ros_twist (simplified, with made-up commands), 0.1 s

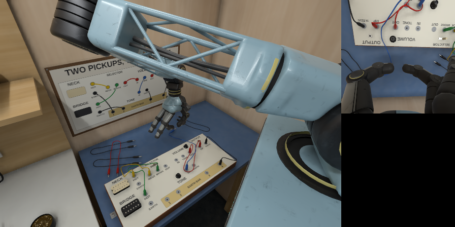R 538 -264 130, -13 11 -99, 38 92 5, 19, tips 0 -22 158, 30 124 157, 0 20 160, -30 124 157. Base. Camera 182 341 724, 44 -68 -59, -84 -55 2

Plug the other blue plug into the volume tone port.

twist: {linear: {x: 0.111, y: -0.117, z: -0.048}, angular: {x: -0.18, y: -0.25, z: -0.68}}
gripper: {position: 0.018}
thumb: {thumb_x: 0.000, thumb_y: 0.000, thumb_z: 0.000}
index: {index_x: 0.000, index_y: 0.000, index_z: 0.000}
middle: {middle_x: 0.000, middle_y: 0.000, middle_z: 0.000}
ring: {ring_x: 0.000, ring_y: 0.000, ring_z: 0.000}
cmd_vel: {linear: {x: 0.000, y: 0.000}, angular: {z: 0.00}}
